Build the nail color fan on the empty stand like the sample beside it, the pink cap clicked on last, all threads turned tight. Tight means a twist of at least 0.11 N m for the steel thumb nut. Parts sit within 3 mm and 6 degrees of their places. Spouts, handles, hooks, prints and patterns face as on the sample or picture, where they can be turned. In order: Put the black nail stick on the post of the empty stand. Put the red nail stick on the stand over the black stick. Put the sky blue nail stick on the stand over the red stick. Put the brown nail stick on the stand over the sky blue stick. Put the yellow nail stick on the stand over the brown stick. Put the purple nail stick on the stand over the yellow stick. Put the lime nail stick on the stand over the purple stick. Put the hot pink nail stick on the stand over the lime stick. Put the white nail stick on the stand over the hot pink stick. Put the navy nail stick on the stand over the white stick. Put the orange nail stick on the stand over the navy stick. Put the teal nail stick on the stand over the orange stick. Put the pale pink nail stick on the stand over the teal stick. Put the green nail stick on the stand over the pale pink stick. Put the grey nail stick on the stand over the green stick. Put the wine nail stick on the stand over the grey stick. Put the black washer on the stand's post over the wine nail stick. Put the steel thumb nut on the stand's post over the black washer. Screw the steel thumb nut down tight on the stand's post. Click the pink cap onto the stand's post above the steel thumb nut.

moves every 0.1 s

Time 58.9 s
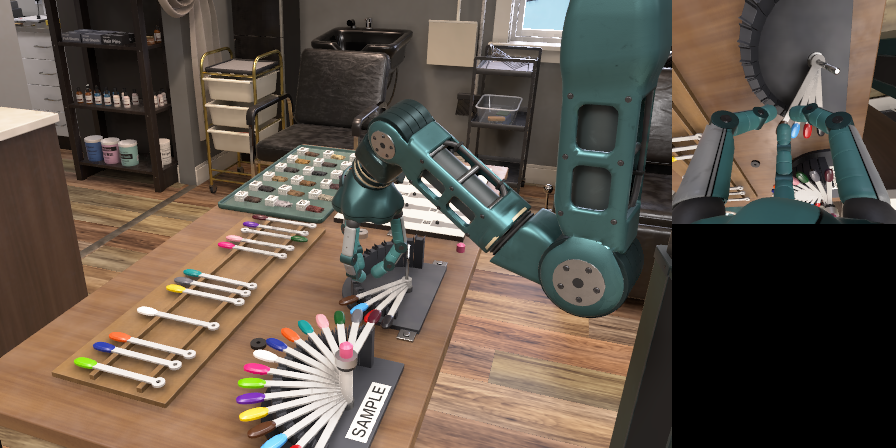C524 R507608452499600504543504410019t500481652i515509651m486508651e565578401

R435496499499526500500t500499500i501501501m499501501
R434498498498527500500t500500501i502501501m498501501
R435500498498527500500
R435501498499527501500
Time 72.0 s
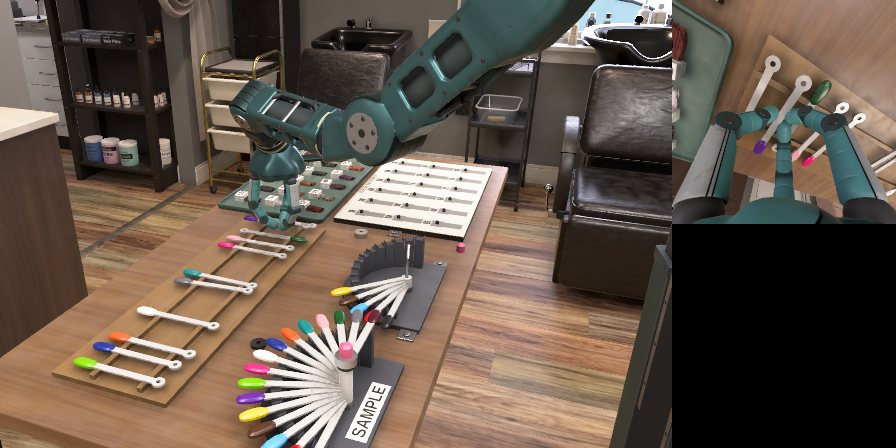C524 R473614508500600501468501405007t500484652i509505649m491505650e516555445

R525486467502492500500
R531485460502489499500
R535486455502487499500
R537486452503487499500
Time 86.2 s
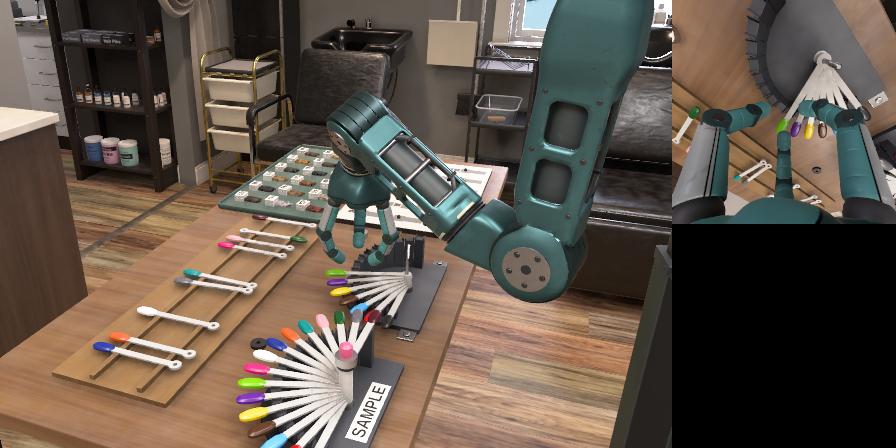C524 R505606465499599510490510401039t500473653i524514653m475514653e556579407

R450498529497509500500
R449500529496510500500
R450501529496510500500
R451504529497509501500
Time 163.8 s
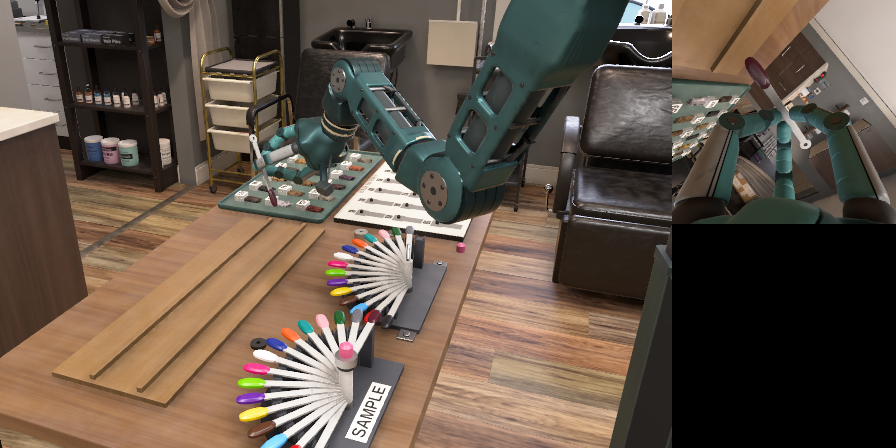C524 R468588508416548527447418480008t500489650i514508652m491505650e539570437

R525510458520461476500
R531512460518462476500
R537513463516463475500
R542512466515463474500
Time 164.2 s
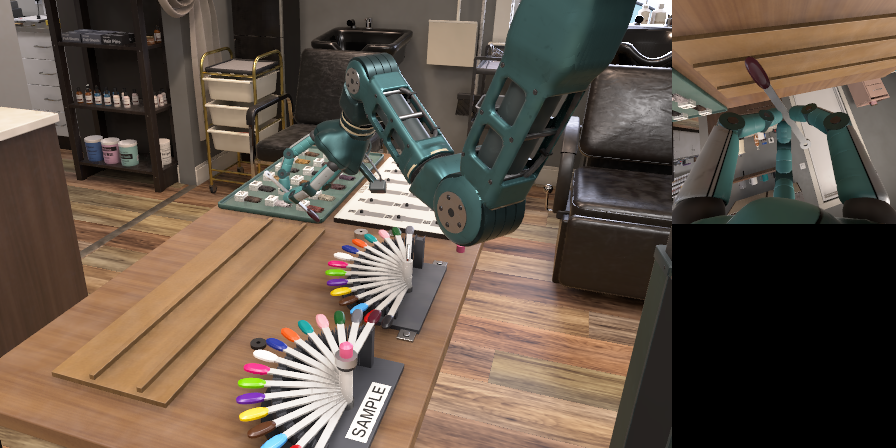C524 R482594491431572500448449431008t500489650i514508652m491505650e544574429

R546510470514464474500
R549509473513466474500
R552506476511467473500
R554503478509468472500
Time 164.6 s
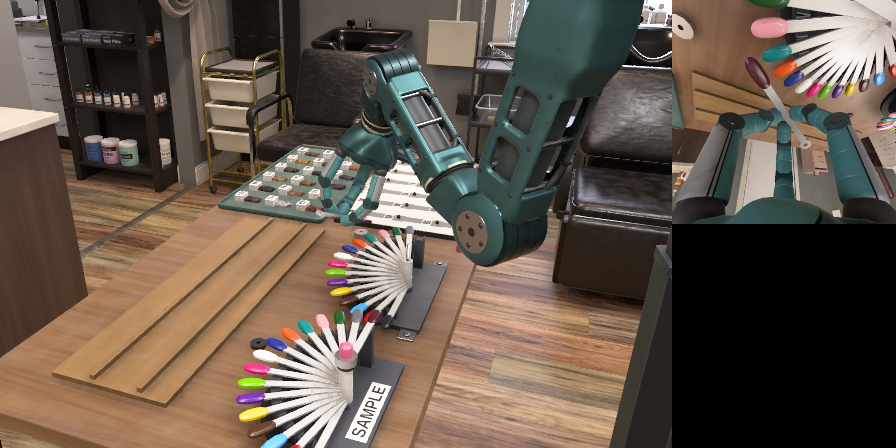C524 R504598479466594489477481405008t500489650i514508652m491505650e549576421

R553499482508470473500
R550497486507472474500
R539497490505479479500
R527500494503486486500
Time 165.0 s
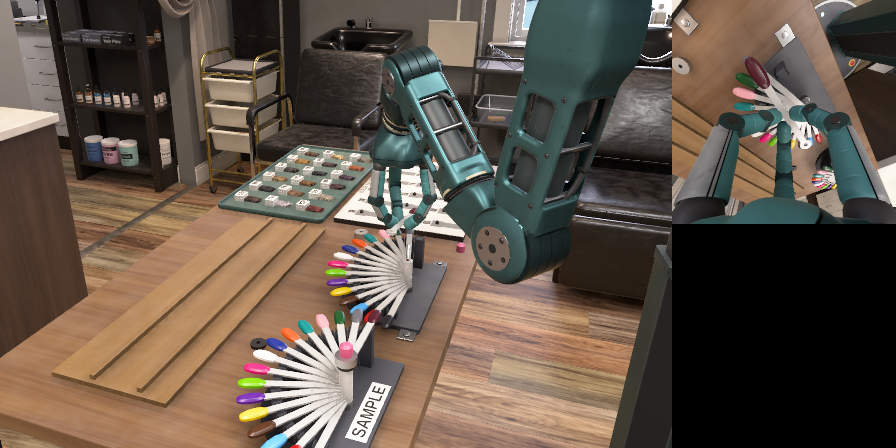C524 R525597473505600494510494401008t500489650i514508652m491505650e553578414

R514504497501493493500
R504507499
R500506500
hold
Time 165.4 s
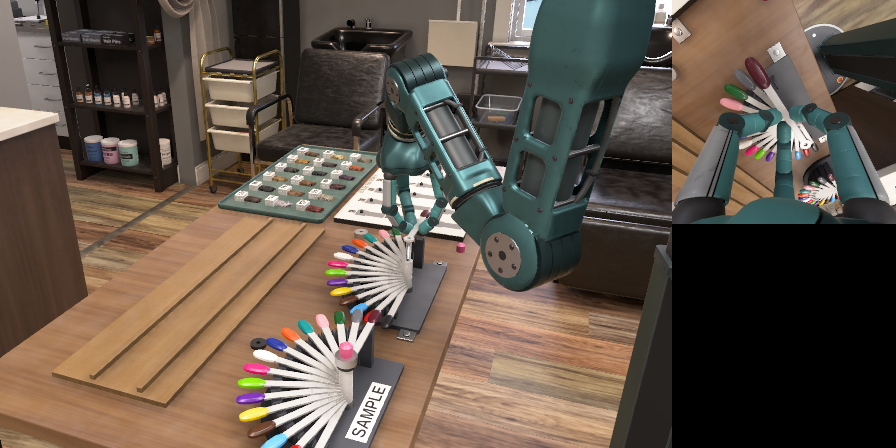C524 R529599472511599496516494402008t500489650i514508652m491505650e555578411

hold
hold
R499503500503500499500
R499506500504500499500
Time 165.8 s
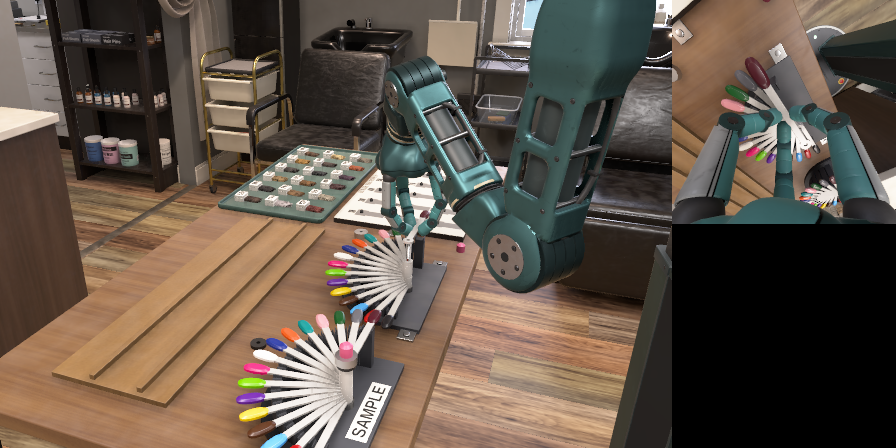C524 R529600472512599498516496401008t500489650i514508652m491505650e555578411

R500506499503500499500
R501505500
R501503501
R500502501
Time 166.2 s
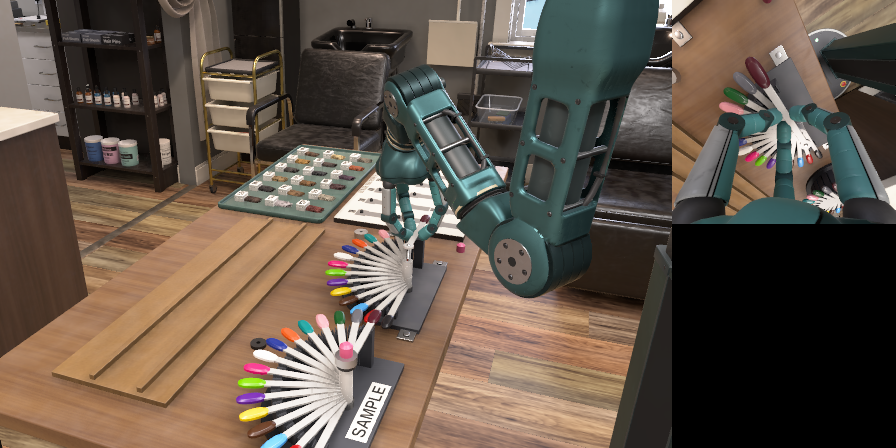C524 R529602472513599500516498401008t500489650i514508652m491505649e557579408

hold
R499500500
hold
R500500499
hold
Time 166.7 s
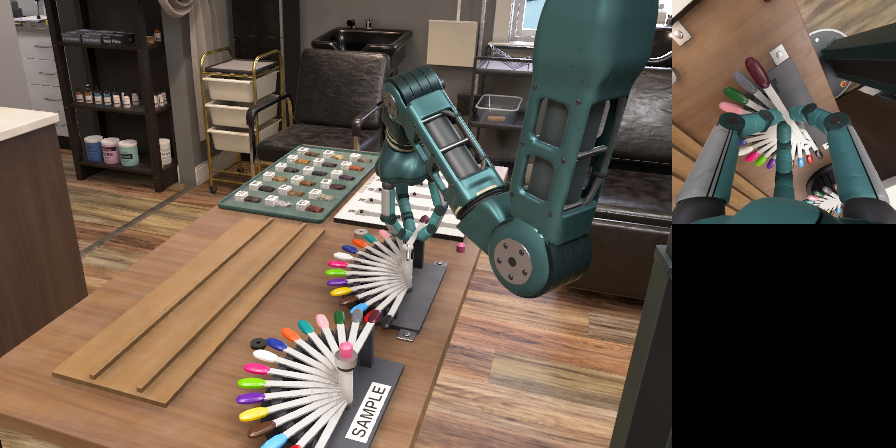C524 R529602472513599500516498401008t500489650i514508652m491505649e557579408

hold
hold
R500502500
R500505500501500500500
R500507500501500499500
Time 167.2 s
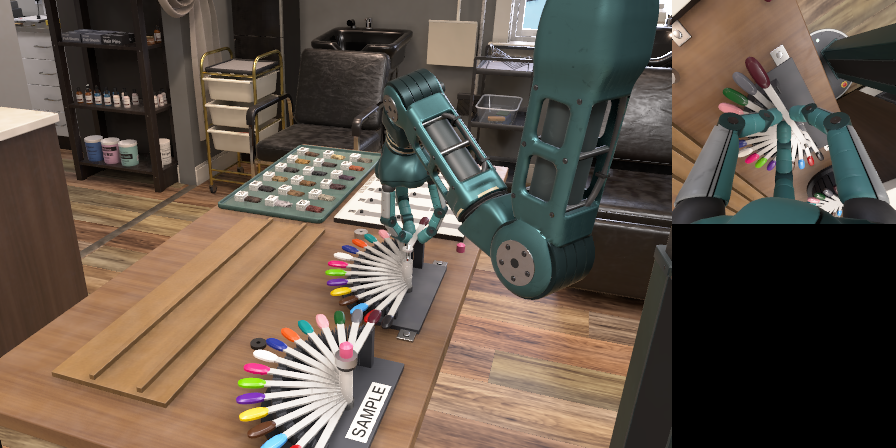C524 R529604472513599501516499401008t500489650i514508652m491505649e557579408

R500506500
R500504500
hold
hold
hold
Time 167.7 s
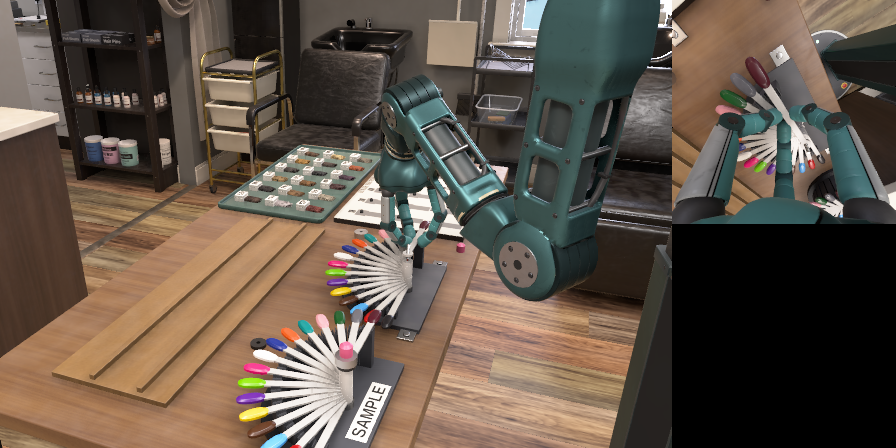C524 R529605472514599501516498401008t500489650i514508652m491505649e558579407

R499500498t500502499i492495495m503498498
R498500497t500497500i497498497m498501500
Rt500491502i503502500m492505503
Rt500490502i505503501m490506503
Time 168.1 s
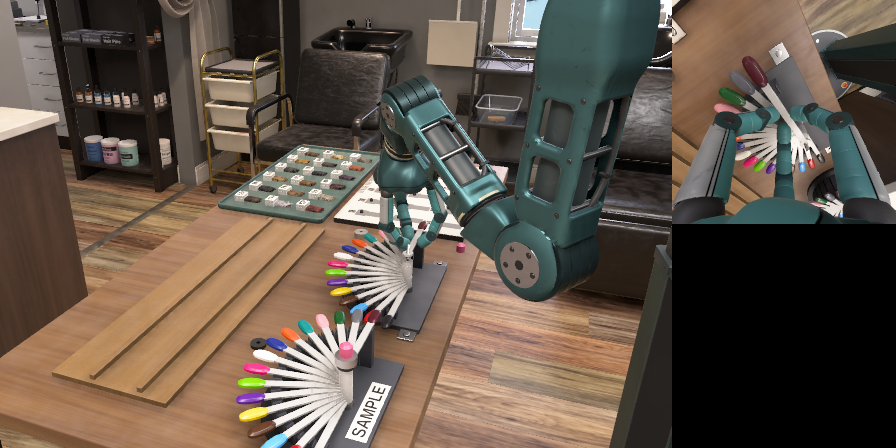C524 R528605472513599501516498401016t500484651i515509651m487508651e558579407

Rt500491502i505503501m490506503
Rt500493502
R500499501t500494501i503501500m494503501
R500495501t500494500i502501500m494503501
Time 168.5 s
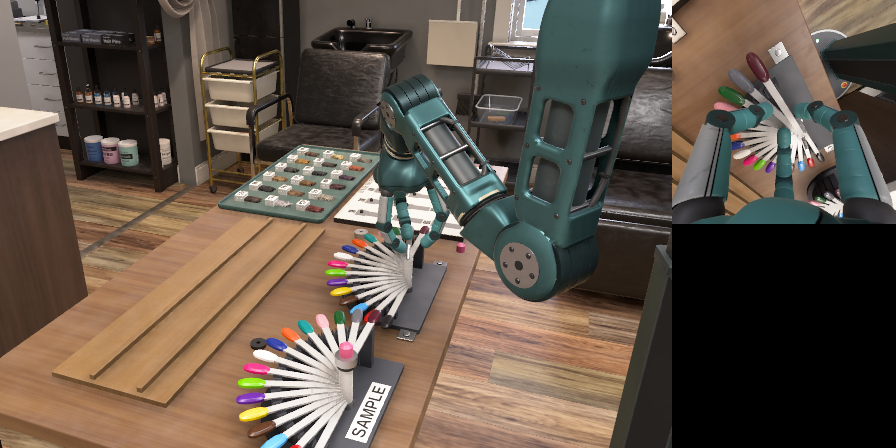C524 R528605472513599501516498401032t500475653i520512652m479512653e558579407

R500490500t500496500m498501500
R499487500t500501500
R500488500t500503500m502499500
R500492500
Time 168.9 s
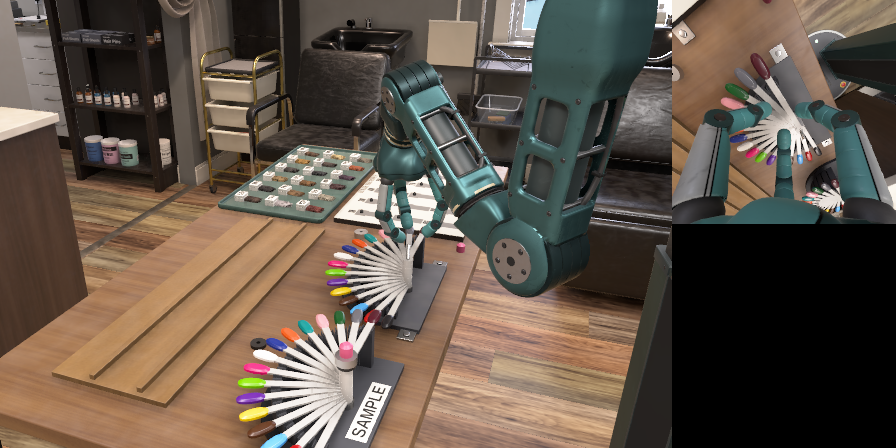C524 R528600472513599501516499401033t500475653i521512652m478513653e556579409

hold
hold
hold
Rt500497501i503502501m497502501
Rt500483504i515509504m485509504
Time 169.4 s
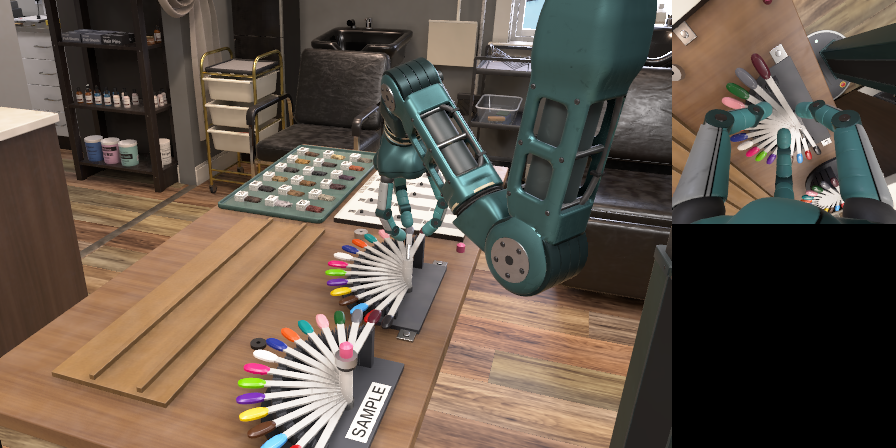C524 R528599472514599501516498401036t500473653i523513653m477513653e556578409

Rt500462505i533519505m467519505
Rt500454501i541524501m458524500
Rt500462496i537521496m463521495
Rt500476494
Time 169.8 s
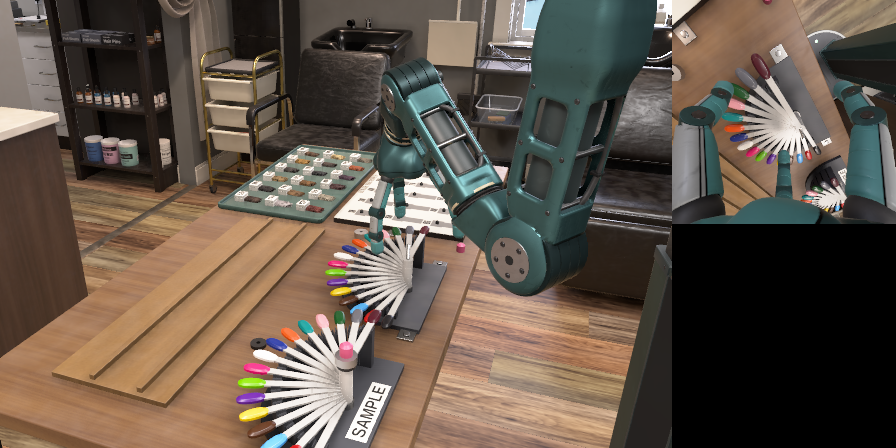C524 R528600472514599501516498401138t500423655i567539655m433539655e556578409

Rt500487496
hold
hold
Rt500501500
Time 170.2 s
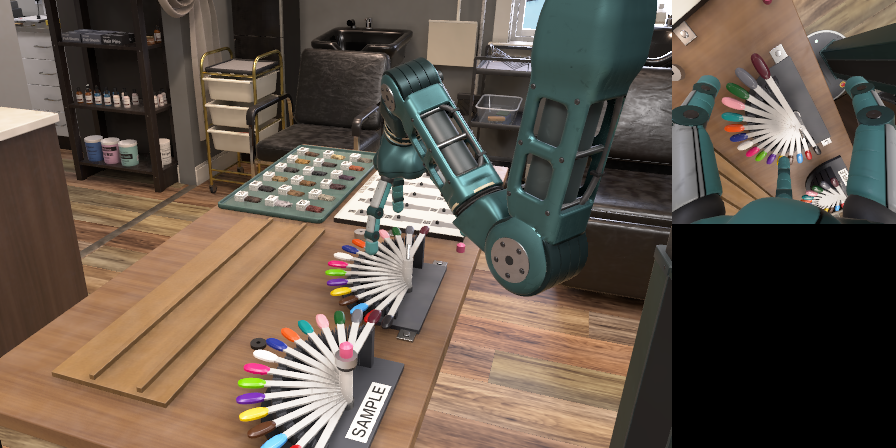C524 R528600472514599501516498401148t500414652i573542653m427542652e556578409

R500497500t500513500i496497499m505497500
R500491500t500514500i491495499m510494500
R494489495500498500500t500511500i491495500m510494500
R484492487500495501500t500507500i490495500m510495500
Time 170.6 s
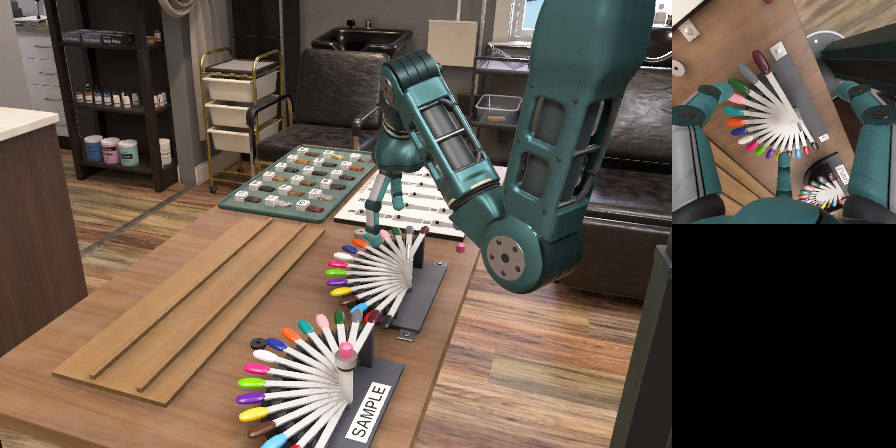C524 R527596470513599501518499402128t500429652i563537653m438536653e555578410

R473498479500492502500t500505500i490494500m510494500
R464505471499490502500t500505500i491495500m510494500
R459509467499489503500t500505500i491495500m510494500
R458510466499488503500t500507500i490494500m510494500
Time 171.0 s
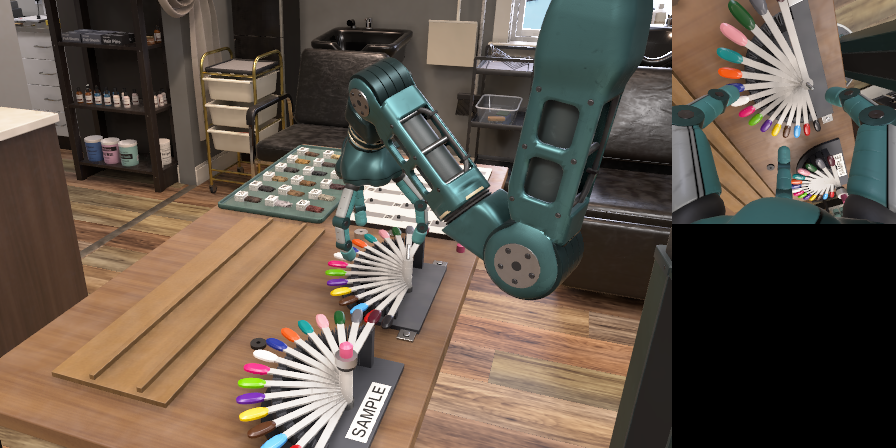C524 R511598458510599502532499405104t500436653i552530653m450529653e555578408

R458510466498488503500t500508500i490494500m510494500
R458510467498488503500t500508500i490494500m510494500
R458510467498488504500t500508500i490494497m510494495
R458510466498487504500t500508500i490494492m510494490
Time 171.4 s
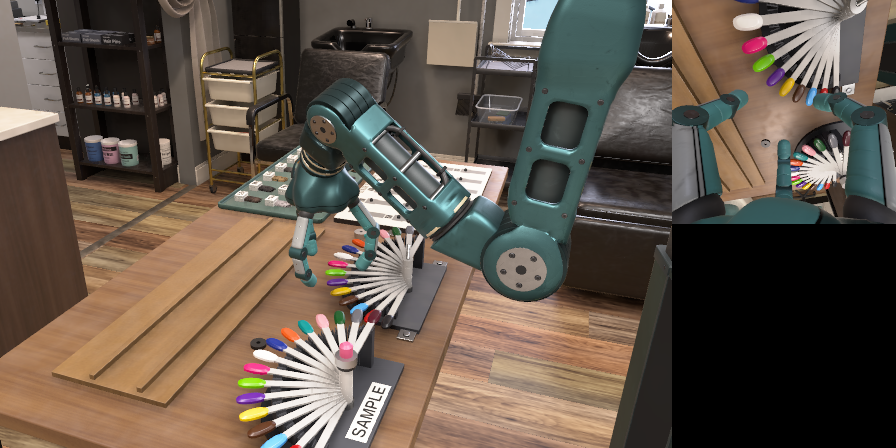C524 R494603444506600502549499413077t500446653i539522651m463521650e553578407

R457510466499487504500t500508500i490494488m511494485
R457510467499488504500t500511496i489494487m510494488
R461513469498489503500t500512492i490494492m509495494
R465517473498490503500t500511489i492495496m503498498
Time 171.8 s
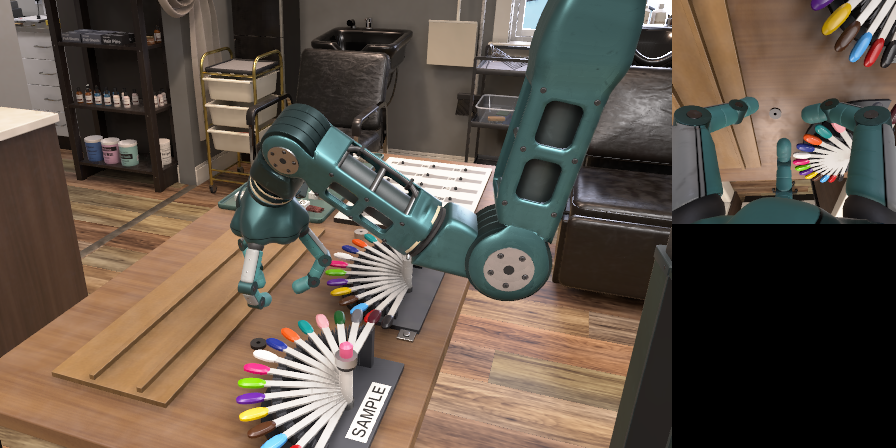C524 R477608430502600501563500423048t500460647i525515637m476514637e547578407

R476522481499493502500t500512488i498499499m504498500
R489523492t500511492i497498499m503498500
R498520498t500508496
R501513501t500506499
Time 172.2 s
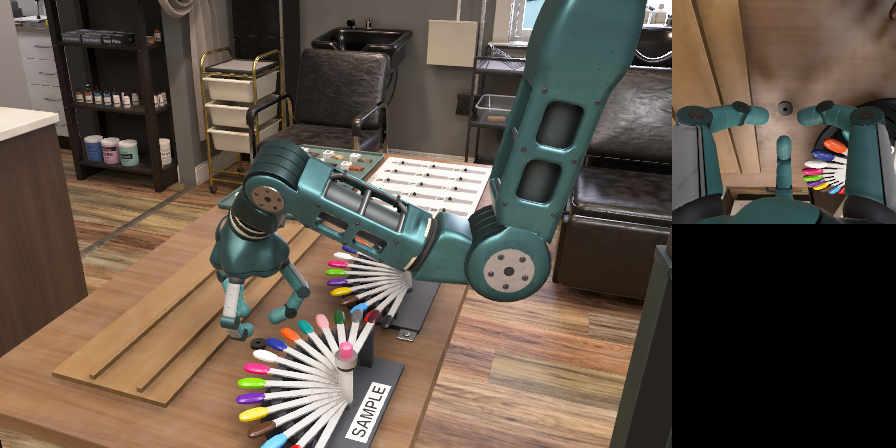C524 R472616426501600501567500425034t500473637i522513637m479512637e546578406

R501507501t500495503i497498499m503498499
Rt500499500i491495495m508495495
Rt500503499i501500500m499500500
Rt500505498
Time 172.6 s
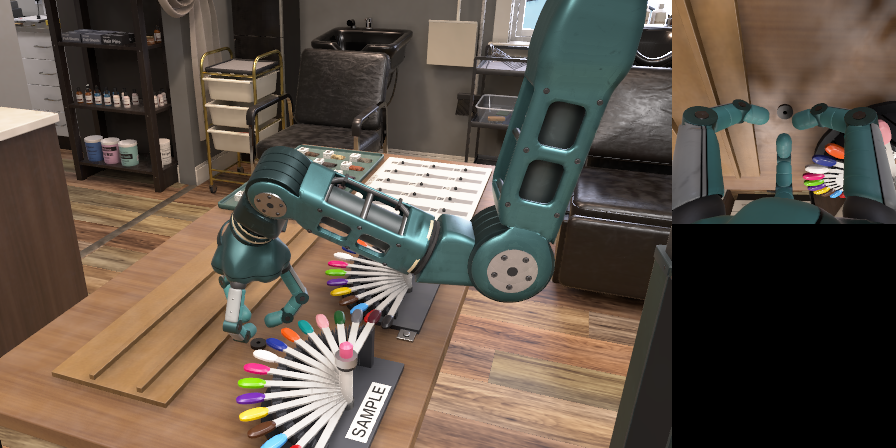C524 R472617426500600501566500425028t500474637i518510635m482510635e547578406

R500500500
Ri502501501
hold
R500505500
R500513500
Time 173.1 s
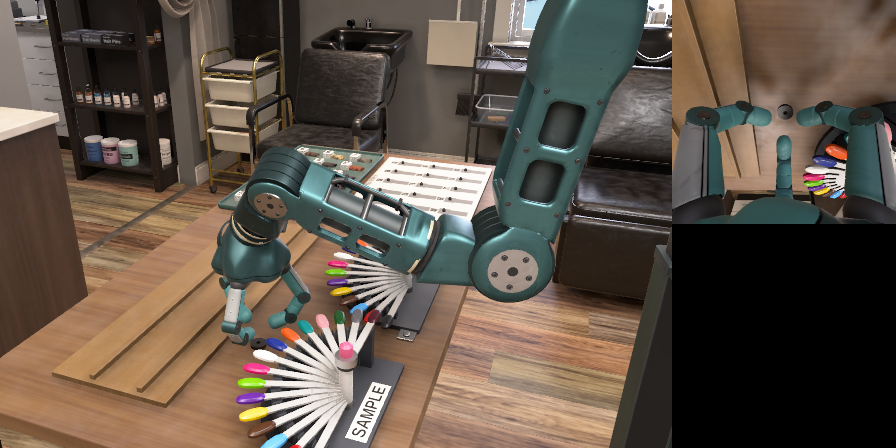C524 R472618426500600501566500425032t500476637i521512636m479512636e547578406

R501517500
R501514500
R500509500
R500505500
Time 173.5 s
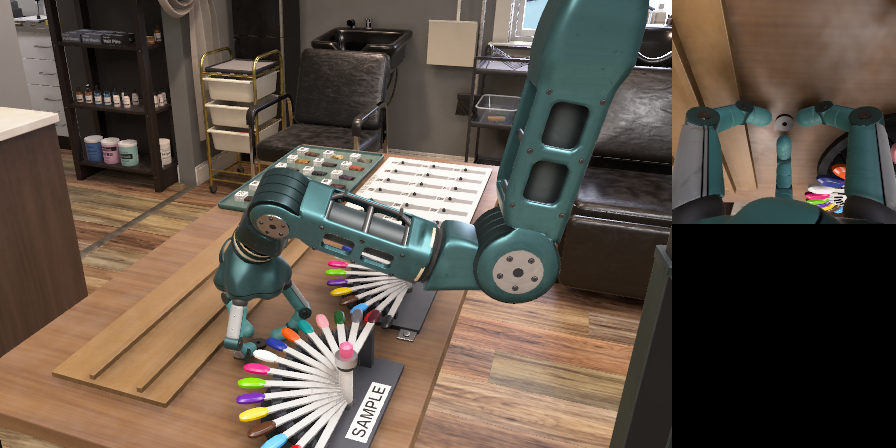C524 R472624426501600501566500425032t500476637i521512636m479512636e548578406

R500502500
R500502500
hold
hold
Rt500505500i496498500m504498500
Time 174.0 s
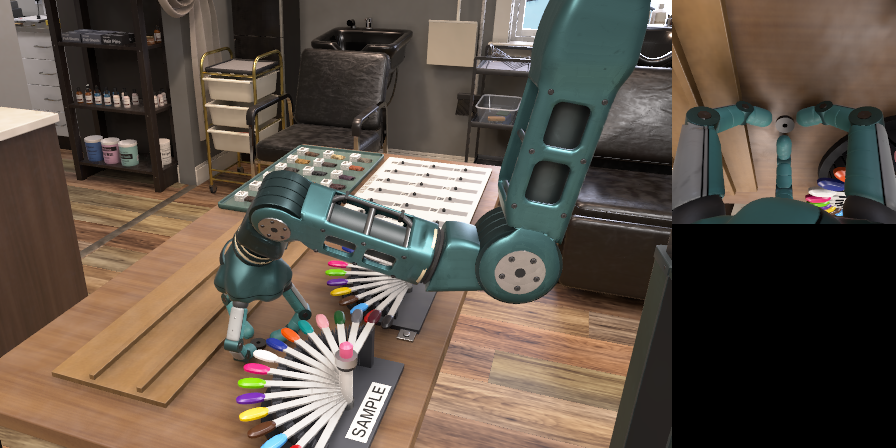C524 R472624427500600501566501425032t500476636i521512636m479512636e549578406

hold
Ri496498500m504498500
Rt500503500i496498500m504498500
Rt500503500i496498500m504498500
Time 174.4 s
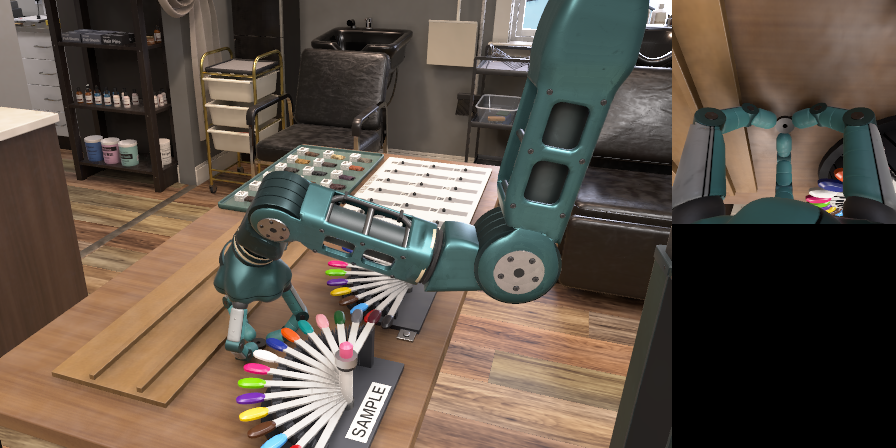C524 R472625427500600501566500425020t500482636i516509636m484509636e548578406

Rt500503500i496498500m504498500
Rt500503500i496498500m504498500
Rt500500499i499499499m501499499
Rt500501498i496498497m504498497
hold
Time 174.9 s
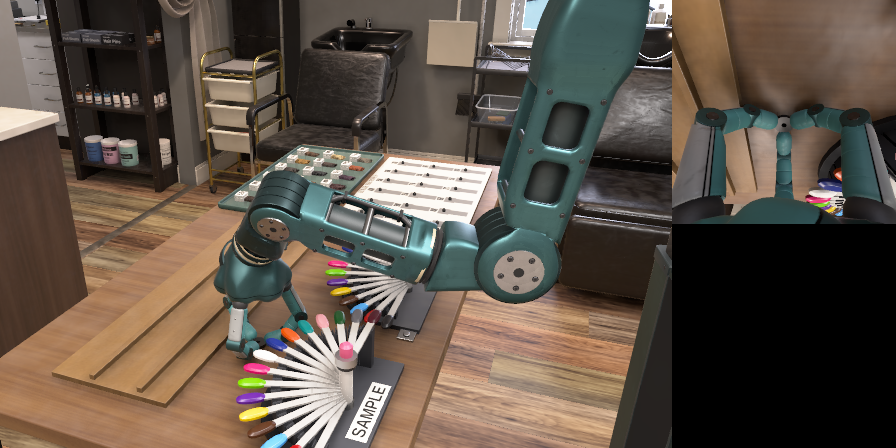C524 R472625427500600501566500425016t500483636i514508636m486508636e548578406

Rt500502499
Rm502498499
hold
hold
R500494499
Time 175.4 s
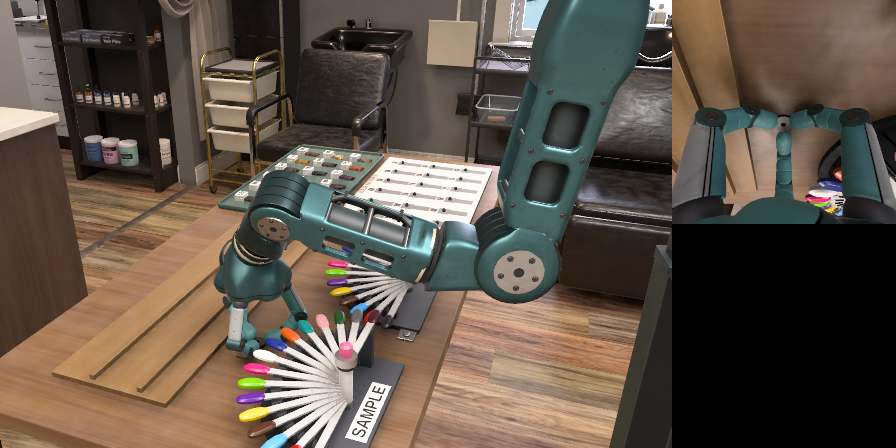C524 R472624427500600501566500425016t500483636i514508636m486508635e548578406

R502487501
R510479507500502501500
R522475514500504500500
R537476522500507500500
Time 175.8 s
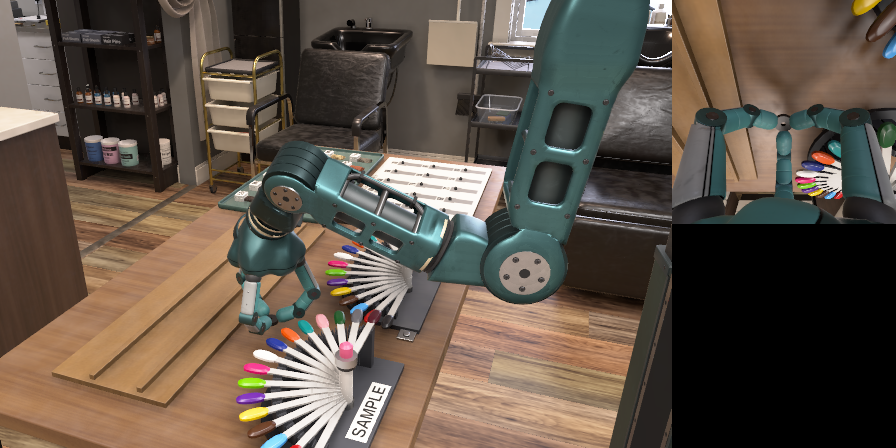C524 R478615430500600501563501423016t500483636i514508636m486508636e551578406

R548480529500510500500
R552482532500511500500
R553483533500510499500
R553483533500510499500
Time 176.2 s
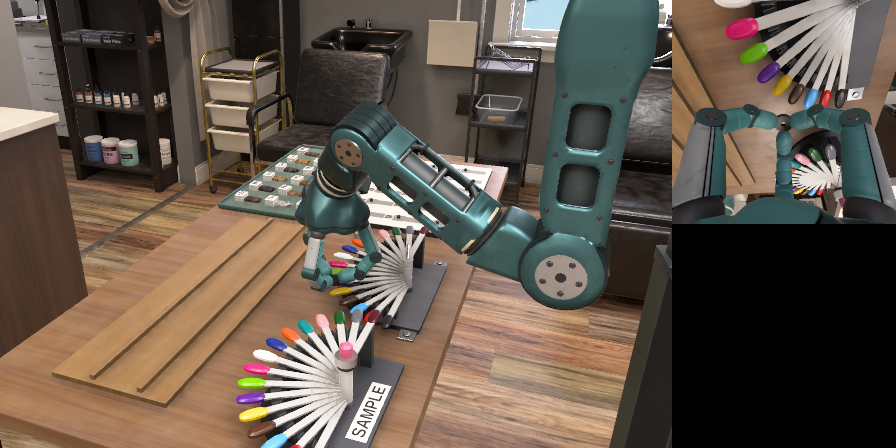C524 R500608444499600500551500414016t500483636i514508636m486508636e562579403

R552483532500511499500
R550483531501511499500
R547485530501510499500
R538489524500507499500
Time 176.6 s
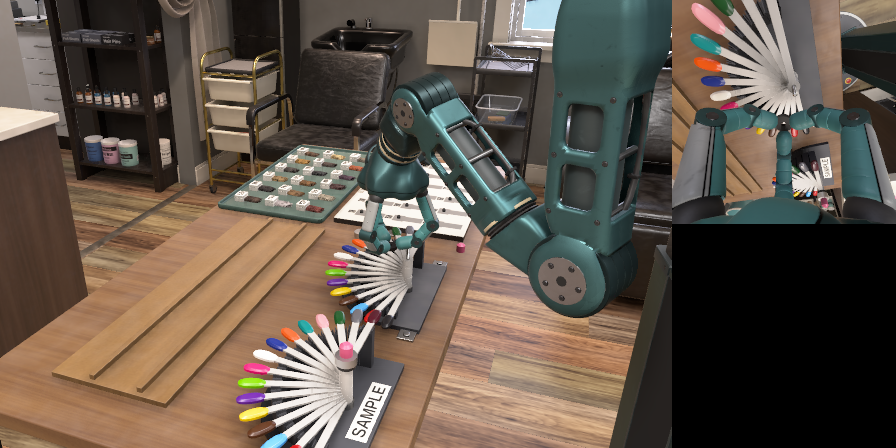C524 R521601457499600500538500407016t500483636i514508636m486508636e565578399

R526493517500505499500
R513499509
R505504504i498497498m502497498
R501505501i498497498m502497498
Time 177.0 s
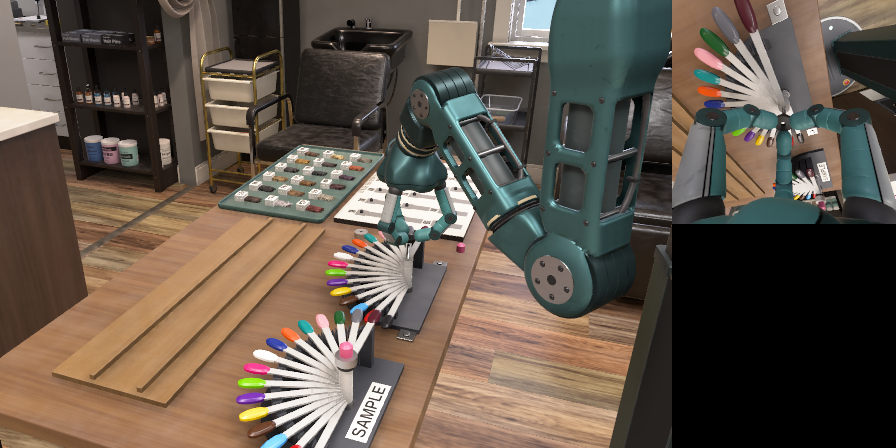C524 R526601460500600500535500406016t500483636i514508636m486508636e564578398

Ri498497498m502497498
Rt500502498i498497498m502497498
Ri498497498m502497498
Ri498497498m502497498
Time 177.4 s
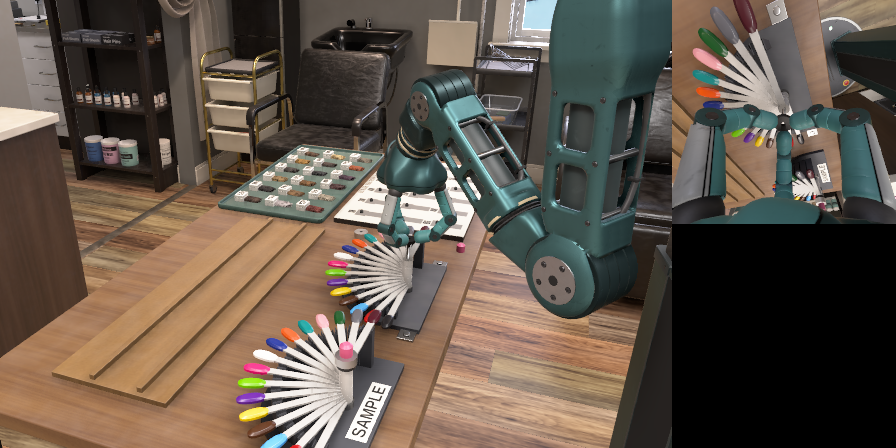C524 R526601460500600500535500406016t500483636i514508636m486508636e564578397

Ri498497499m502497499
Ri498497499m502497499
R500502499500501500500i498497498m502497498
R500505499i498497498m502497498
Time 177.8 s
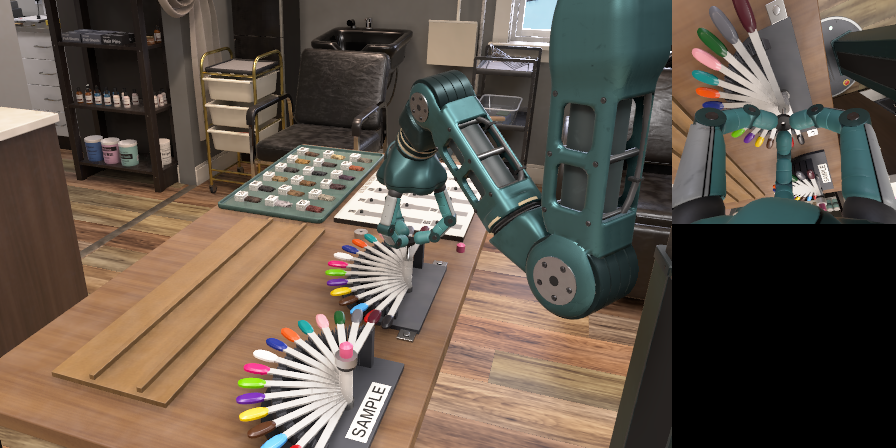C524 R526602460500600500534500406016t500483635i514508636m486508636e564578397

Ri498497498m502497498
R500502499i498497498m502497498
R500501499i498497498m502497498
R501501500i498497498m502497498
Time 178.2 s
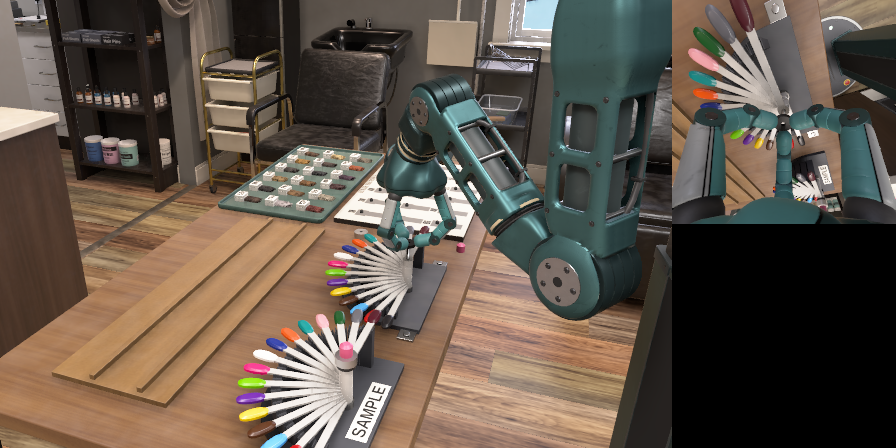C524 R526603460500600500534500406016t500483635i514508636m486508636e565578397

Ri498497498m502497498
R500501501i498497498m502497498
R499502500i498497498m502497498
Ri498497498m502497498
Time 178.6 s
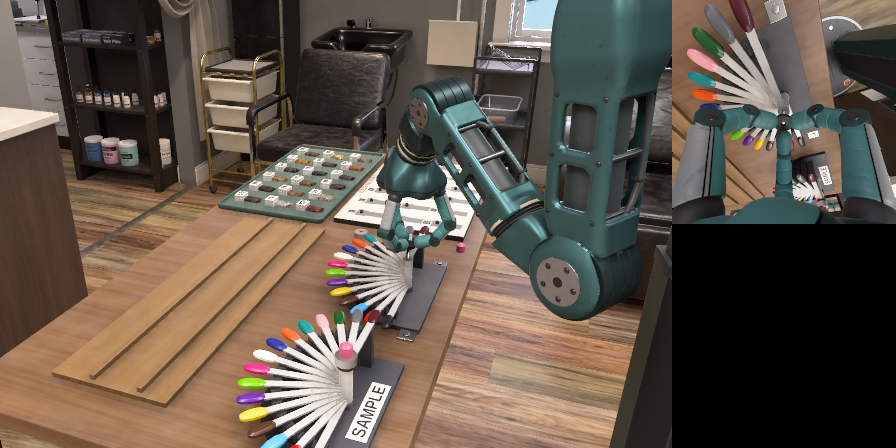C524 R526603460500600500534500406016t500483635i514508636m486508636e565578396

R500501500i498497498m502497498
Ri498497498m502497498
Ri499497498m501497498
Ri499497498m501497498
R500501500i499497498m501497498
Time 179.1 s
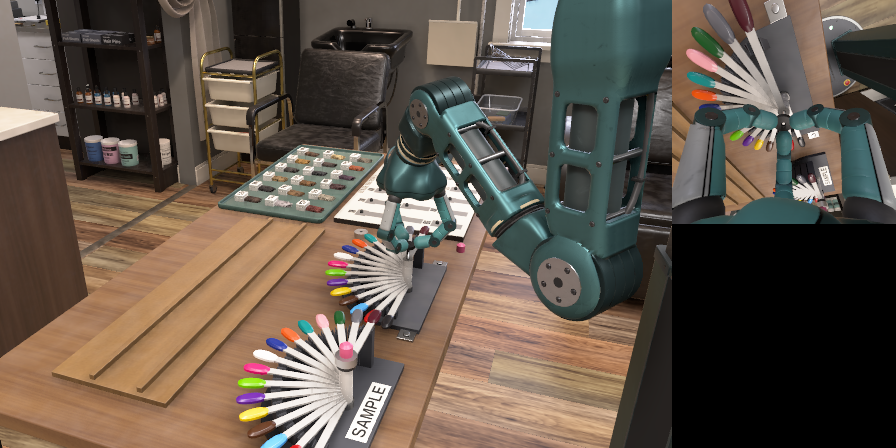C524 R526603460500600500534500406016t500483635i514508636m486508635e565578396

R500504500i499497498m501497498
R500507499t500503499i499497499m501497499
R500508499i499497499m501497499
R500508500i499497499m501497499
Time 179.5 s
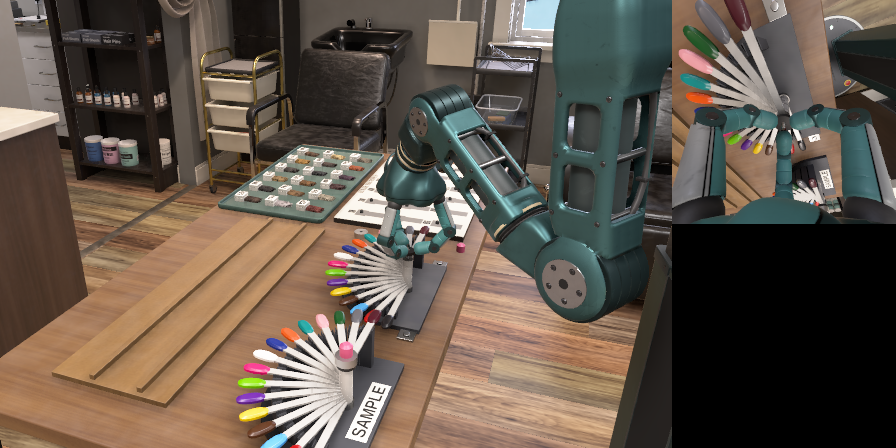C524 R526606460500600500534500406016t500483636i514508636m486508635e566578395

R500507500i498496499m502497499
R500504500i498496498m502497498
Ri498496498m502497498
R500501500t500503498i498496498m502497498
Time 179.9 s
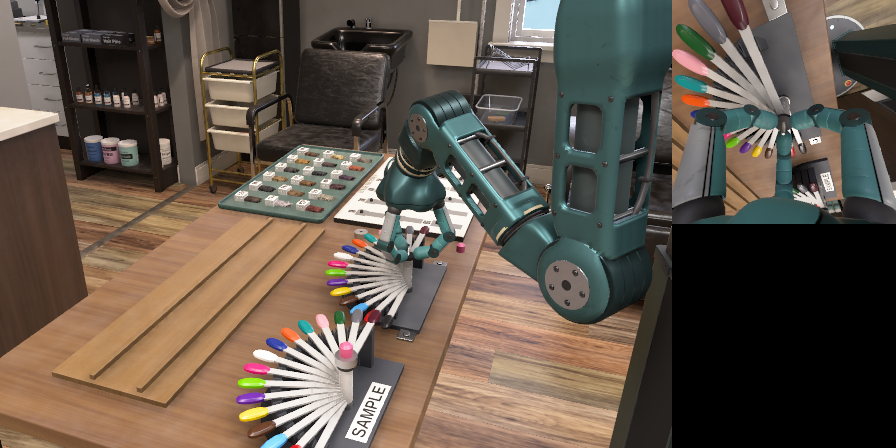C524 R526608460500600500534500406016t500483636i514508636m486508636e567578394

Ri498496498m502497498
Ri498496498m502497498
Rt500502499i498497499m501497499
Rt500501500i499499500m500499500
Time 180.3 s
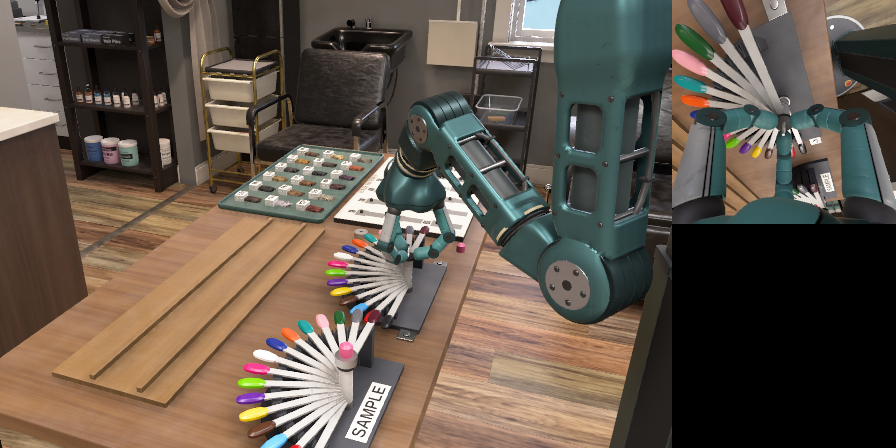C524 R526608460500600500534500406016t500483636i514508636m486508636e567578394

R500501500t500499500i501500500m499500500
Rt500498500i501501500m499501500
Rt500497500i502501500m498501500
R500499500t500495500i505503500m495503500
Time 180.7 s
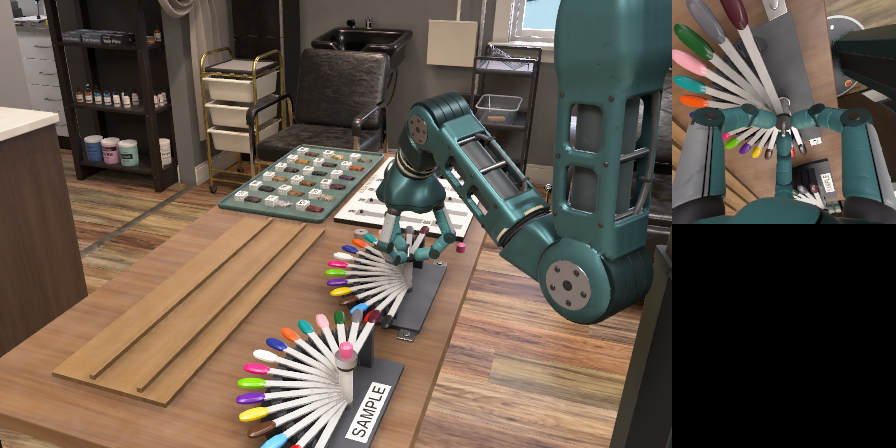C524 R526608460500600500534500406020t500481636i516509636m485509636e567578394

R500498500t500490501i509505500m491505501
R500495500m492505501
R500491500t500495500
R500486500
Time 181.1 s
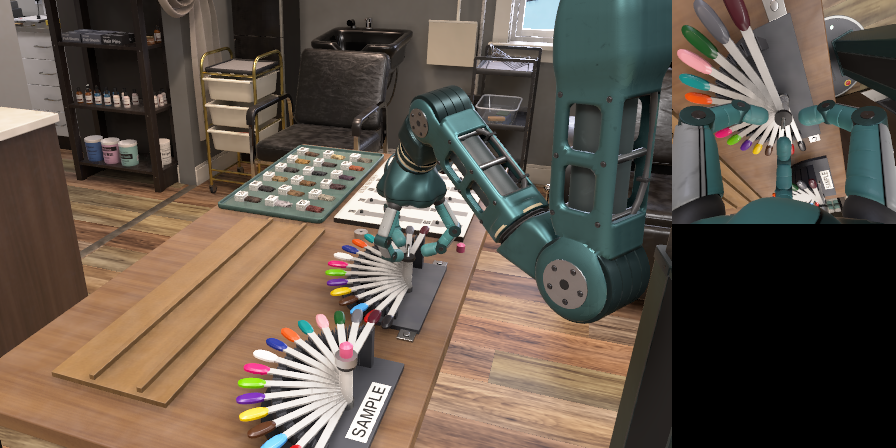C524 R526605460500600500534500406038t500472637i524514636m476514637e566578395

R500484500i501501500
R499485500
R500488500
R500492500
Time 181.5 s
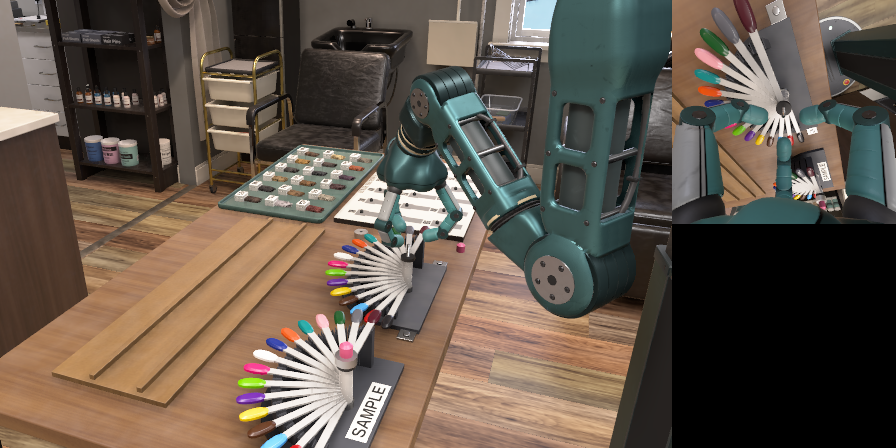C524 R526600460500600500534500406039t500472636i524514636m476514637e564578398

R500497500
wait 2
Rt500498502i502501502m498501502
Rt500488510i512507511m488507511
Rt500466517i530517517m470517517
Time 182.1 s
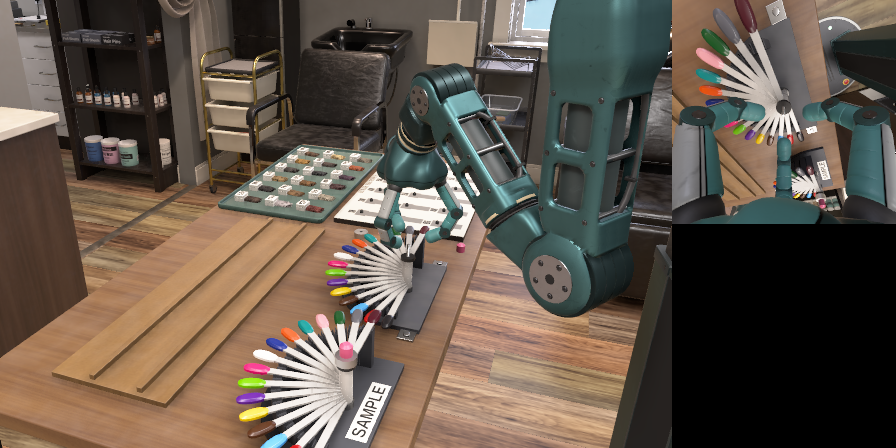C524 R526599460500600500534500406056t500463644i532518644m469518645e564578398

Rt500454513i539523513m461523513
Rt500464505i534520504m465520504
Rt500478499i521512499m479512499
Rt500490498
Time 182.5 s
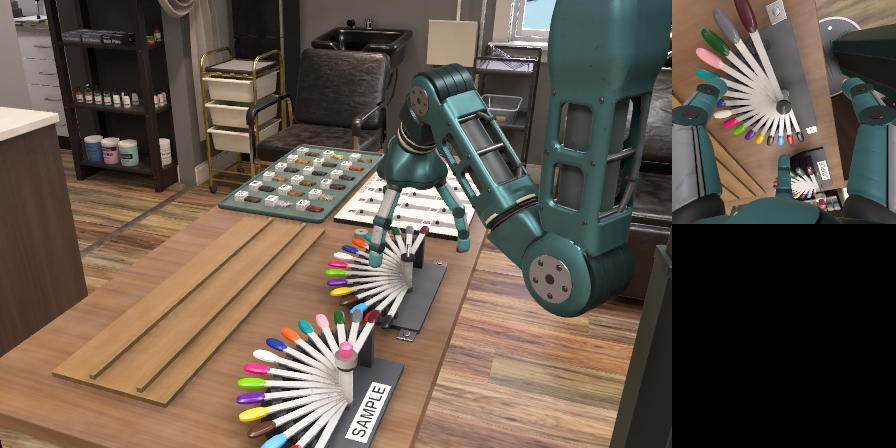C524 R526599460500600500534500406148t500419653i572541653m429541653e564578398

Rt500495499m497502499
hold
R500498500t500511500i495497500m505497500
R500494500t500514500i490494500m509495500
